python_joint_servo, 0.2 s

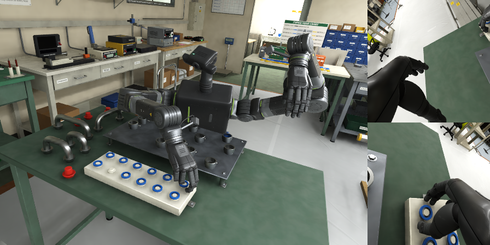R joints 123 15 -93 64 100 -61 5, 678 15 897, 0 0 -100, 70 71 0, 43, tips 15 18 124, 24 76 125, 7 76 125, -10 40 66, -21 39 60. L joints 155 56 -82 91 97 -107 36, 473 315 1134, 0 0 -100, -100 0 0, 96, tips 15 12 123, 21 -106 124, 4 -106 125, -13 -107 122, -28 -104 102. Torso joints 104. Base. Camera 1306 93 1411, -89 -14 -43, -19 98 8
right.servo_j([2.154, 0.254, -1.622, 1.112, 1.753, -1.065, 0.089])
right.gripper.move(0.043)
right.move_thumb(0.015, 0.018, 0.124)
right.move_index(0.024, 0.076, 0.125)
right.move_middle(0.007, 0.076, 0.125)
right.move_ring(-0.010, 0.040, 0.066)
right.move_little(-0.021, 0.039, 0.060)
left.servo_j([2.713, 0.977, -1.424, 1.584, 1.688, -1.873, 0.634])
left.gripper.move(0.096)
left.move_thumb(0.015, 0.012, 0.123)
left.move_index(0.021, -0.106, 0.124)
left.move_middle(0.004, -0.106, 0.125)
left.move_ring(-0.013, -0.107, 0.122)
left.move_little(-0.028, -0.104, 0.102)
torso.move(0.104)
base.move(0.000, 0.000, 0.000)

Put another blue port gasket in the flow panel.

right.servo_j([2.154, 0.257, -1.622, 1.118, 1.751, -1.064, 0.092])
right.gripper.move(0.026)
right.move_thumb(0.015, 0.029, 0.124)
right.move_index(0.024, 0.065, 0.125)
right.move_middle(0.007, 0.065, 0.125)
right.move_ring(-0.010, 0.041, 0.065)
